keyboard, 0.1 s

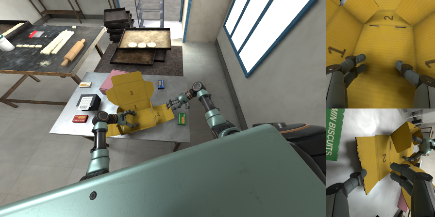R 51 675 407, -75 63 -21, -61 -77 -17, 48, tips 0 -37 147, 12 28 147, -12 28 147. L -201 714 335, 62 71 34, 38 10 -92, 60, tips 0 39 145, 12 -38 147, -12 -37 147. Base. Camera 736, 0 86 51, 100 0 0

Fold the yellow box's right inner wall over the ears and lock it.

R> a7 r7 s2 x11 thumb 0 1 0 L> z4
